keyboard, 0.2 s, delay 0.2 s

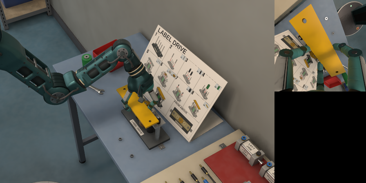R 17 1069 925, 0 100 0, -88 0 48, 67, tips 0 -39 151, 42 24 153, -34 19 151. Base. Camera 1263, 0 74 68, 100 -1 0

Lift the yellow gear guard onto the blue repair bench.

> a12 f40 s18 x15
